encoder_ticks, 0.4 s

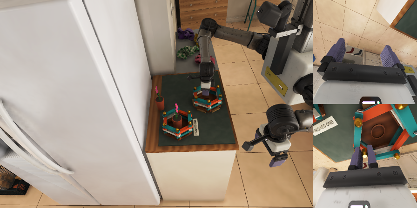R joints 111 26 -110 108 -75 75 -82, 473 -73 152, 0 1 -100, -37 -93 -1, 16. L joints -12 121 23 96 122 -94 17, 429 475 347, 0 0 -100, 0 -100 0, 94. Torso joints 527. Base. Camera 778 807 1036, 1 -70 -71, -98 15 -15
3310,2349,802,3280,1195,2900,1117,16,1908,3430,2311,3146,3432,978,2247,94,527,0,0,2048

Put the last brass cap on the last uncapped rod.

3357,2540,771,3417,1179,2926,1064,0,1907,3431,2311,3145,3432,977,2247,94,527,0,0,2048
